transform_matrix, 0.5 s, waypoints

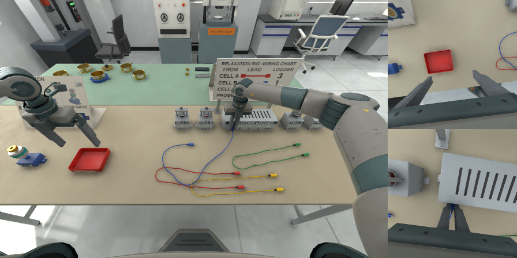R 683 -220 868, -2 0 -100, 1 -100 0, 12. L 462 450 1027, 0 0 -100, 0 -100 0, 128. Base. Head 0 49. Camera 131 2 1489, 66 0 -75, 0 -100 0
right matrix: 1.000 0.006 -0.021 0.683 0.006 -1.000 -0.001 -0.220 -0.021 0.001 -1.000 0.868; gripper: 0.012
left matrix: 1.000 0.001 0.000 0.462 0.001 -1.000 -0.002 0.450 0.000 0.002 -1.000 1.027; gripper: 0.128
base: 0.000 0.000 0.000
head: 0.000 0.850

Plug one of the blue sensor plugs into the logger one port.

right matrix: 1.000 0.007 -0.020 0.688 0.006 -1.000 -0.003 -0.220 -0.020 0.003 -1.000 0.867; gripper: 0.000
left matrix: 1.000 0.001 -0.001 0.463 0.001 -1.000 -0.003 0.449 -0.001 0.003 -1.000 1.027
